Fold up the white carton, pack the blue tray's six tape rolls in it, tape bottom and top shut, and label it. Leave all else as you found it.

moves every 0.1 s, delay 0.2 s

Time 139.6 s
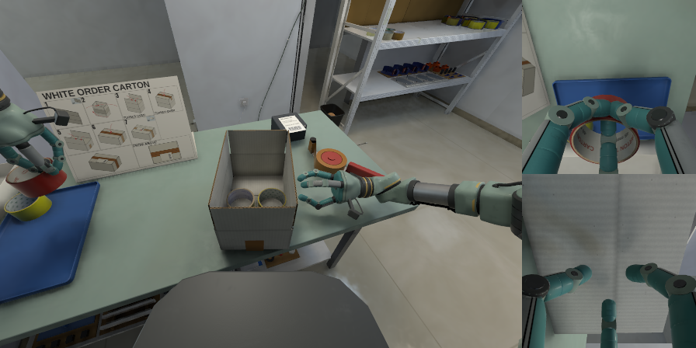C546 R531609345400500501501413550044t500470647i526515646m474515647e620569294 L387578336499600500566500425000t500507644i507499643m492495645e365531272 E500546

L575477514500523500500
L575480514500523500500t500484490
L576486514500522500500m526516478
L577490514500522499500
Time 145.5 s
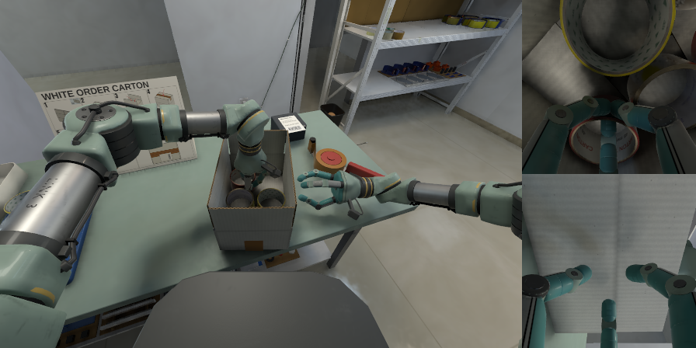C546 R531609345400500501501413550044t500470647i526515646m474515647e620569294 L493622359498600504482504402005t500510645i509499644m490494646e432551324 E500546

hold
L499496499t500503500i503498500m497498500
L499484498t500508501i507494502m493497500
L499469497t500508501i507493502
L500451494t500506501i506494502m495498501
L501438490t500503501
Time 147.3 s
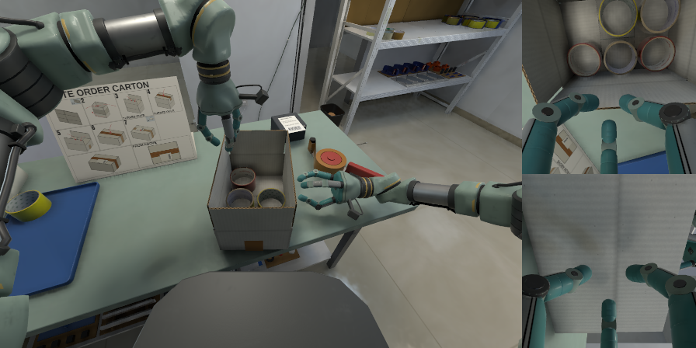C546 R531609345400500501501413550044t500470647i526515646m474515647e619569294 L477574352501600500548500412027t500522647i519490646m481489647e416523316 E500546

L449499492500444500500e462511483
L449500493499444500500e465511483
L448501493499444501500e465512481
L448502493499444501500e467514481
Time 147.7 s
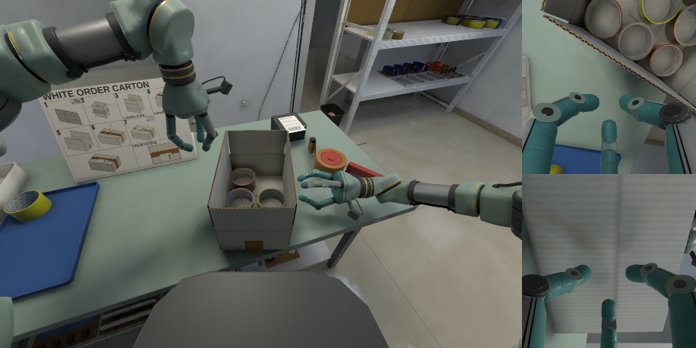C546 R531609345400500501501413550044t500470647i526515646m474515647e620569294 L461574350501600500590499457027t500522647i519490646m481489647e402526311 E500546

L448502492500444501500e467514479
L448503493500443500500
L448503493500443500500
L448504493500444500500
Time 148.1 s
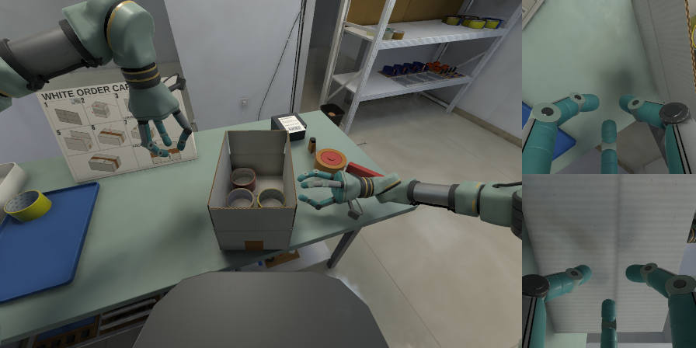C546 R531609345400500501501413550044t500470647i526515646m474515647e620569294 L444575348500600500598500518027t500522647i519490646m481489647e391530304 E500546

L448505492499444501500
L448505493500444501500
L448506493500444501500
L448506493500444500500
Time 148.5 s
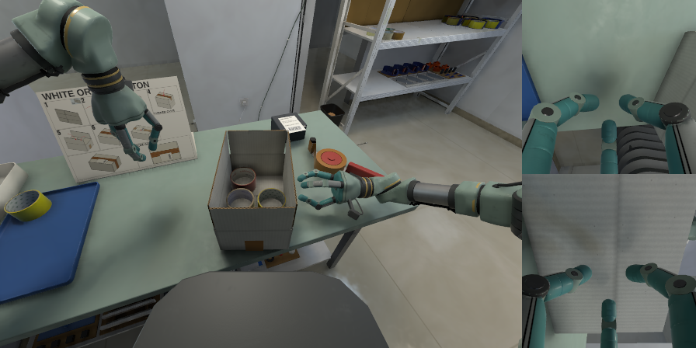C546 R531609345400500501501413550044t500470647i526515646m474515647e620569294 L425577346501600500563500578027t500522647i519490646m481489647e378535294 E500546

L448506492500444500500
L447506492500444500500
L447506493500444501500
L447508492499444501500
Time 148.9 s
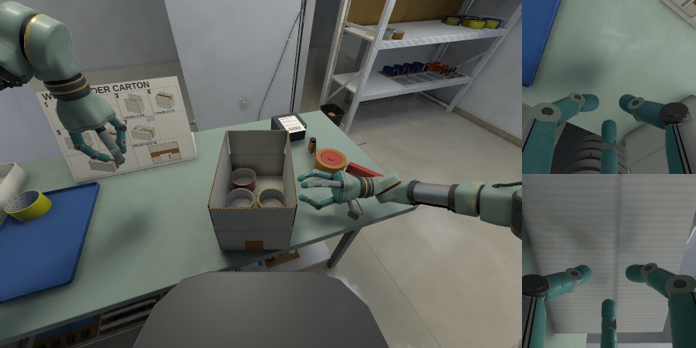C546 R531609345400500501501413550044t500470647i526515646m474515647e620569294 L409579345501600500506500600027t500522647i519490646m481489647e371539286 E500546

L447510493499444501500
L446512493500444500500
L446514492500444500500
L445515492500444500500
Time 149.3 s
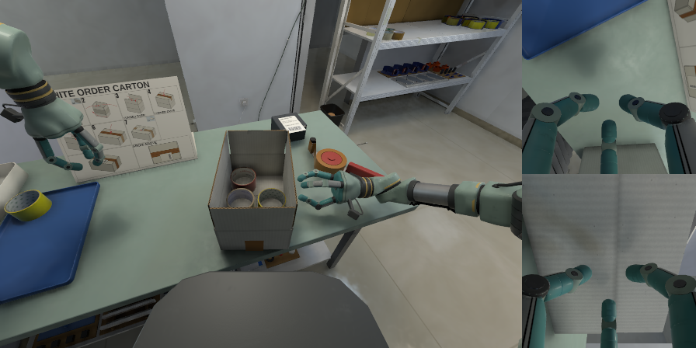C546 R531609345400500501501413550044t500470647i526515646m474515647e620569294 L392582343501600499446501584027t500522647i519490646m481489647e366543279 E500546

L445516492500444501500
L445517492500444501500
L445518492500444501500
L444518492500444501500
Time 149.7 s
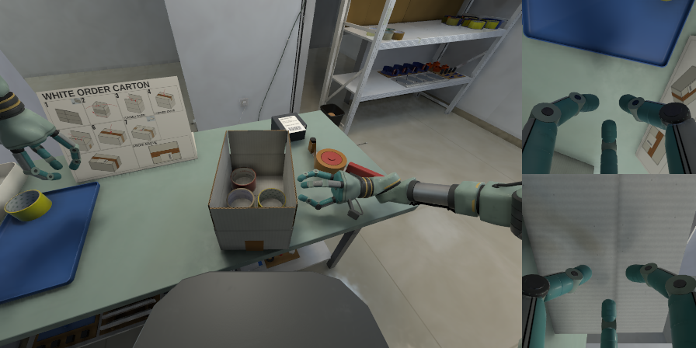C546 R531609345400500501501413550044t500470647i526515646m474515647e620569294 L376587341501600500410501544027t500522647i519490646m481489647e364546274 E500546

L444518492500444501500
L444519492500444501500
L445522492500444500500
L444526492500444501500
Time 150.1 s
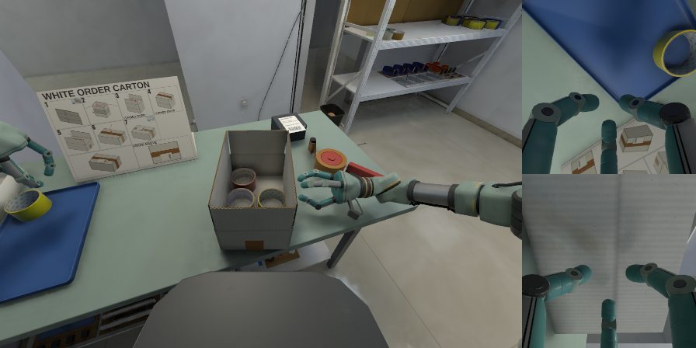C546 R531609345400500501501413550044t500470647i526515646m474515647e620569294 L358593339501600500402501483027t500522647i519490646m481489647e362550270 E500546

L443533492500444501500
L446537492500446501500
L461529493500461501500
L479517496500478501500
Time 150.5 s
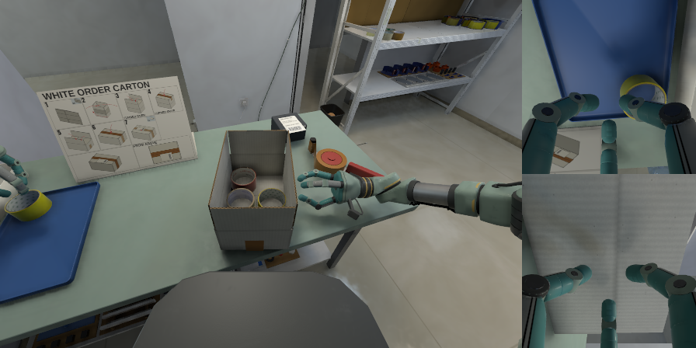C546 R531609345400500501501413550044t500470647i526515646m474515647e620569294 L339601337501600500430500428027t500522647i519490646m481489647e362553271 E500546

hold
hold
hold
hold
